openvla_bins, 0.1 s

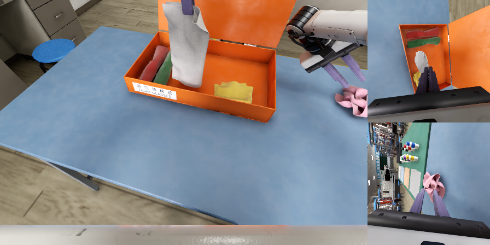R 526 -132 533, 80 51 31, -51 34 79, 28. L 11 -271 400, 11 23 97, 26 -95 19, 3. Base. Head 0 55. Camera 459, 0 -57 -82

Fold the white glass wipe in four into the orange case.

128 128 129 127 128 126 55 128 129 130 128 128 128 10 128 128 128 128 128
